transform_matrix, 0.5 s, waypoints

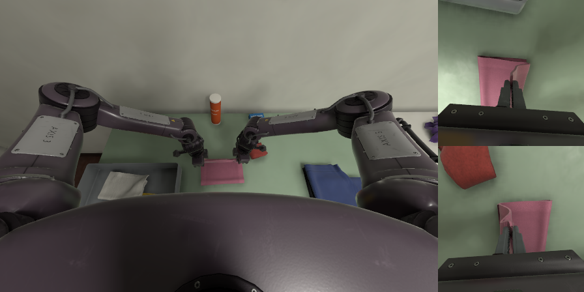R 429 -105 107, 2 8 -100, -100 -7 -3, 6. L 407 89 130, 4 -8 -100, 100 7 4, 3. Base. Head 0 62. Camera 121 0 842, 47 0 -88, 0 -100 0
right matrix: 0.076 -0.997 0.024 0.429 -0.994 -0.074 0.084 -0.105 -0.082 -0.030 -0.996 0.107; gripper: 0.006
left matrix: -0.068 0.997 0.043 0.407 0.994 0.071 -0.082 0.089 -0.085 0.037 -0.996 0.130; gripper: 0.003
base: 0.000 0.000 0.000
head: 0.001 1.082

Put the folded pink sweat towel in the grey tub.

right matrix: 0.074 -0.997 0.003 0.406 -0.995 -0.073 0.067 -0.107 -0.067 -0.008 -0.998 0.092; gripper: 0.004
left matrix: -0.069 0.997 0.020 0.378 0.995 0.070 -0.067 0.086 -0.068 0.015 -0.998 0.112; gripper: 0.000
